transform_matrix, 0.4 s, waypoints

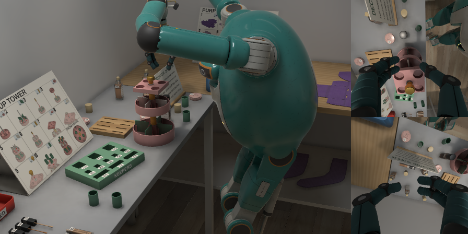R 342 -336 307, -1 0 -100, 5 100 0, 30, tips 0 -24 130, 12 23 131, -12 23 131. L 338 -59 264, -2 0 -100, -85 53 2, 42, tips 0 30 145, 12 -29 146, -12 -29 147. Base. Camera 293 1792 914, 0 -91 -42, -100 2 -4
right matrix: -0.999 0.051 -0.008 0.342 0.051 0.999 -0.003 -0.336 0.008 -0.003 -1.000 0.307; gripper: 0.030; thumb: 0.000 -0.024 0.130; index: 0.012 0.023 0.131; middle: -0.012 0.023 0.131
left matrix: -0.526 -0.850 -0.021 0.338 -0.850 0.526 -0.002 -0.059 0.013 0.016 -1.000 0.264; gripper: 0.042; thumb: 0.000 0.030 0.145; index: 0.012 -0.029 0.146; middle: -0.012 -0.029 0.147
base: 0.000 0.000 0.000

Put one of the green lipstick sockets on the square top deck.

right matrix: -0.999 0.051 -0.008 0.342 0.051 0.999 -0.002 -0.335 0.008 -0.003 -1.000 0.307; gripper: 0.029; index: 0.012 0.022 0.131
left matrix: -0.487 -0.873 -0.002 0.273 -0.873 0.487 -0.010 -0.180 0.010 -0.003 -1.000 0.176; gripper: 0.043; thumb: 0.000 0.031 0.145; index: 0.012 -0.030 0.146
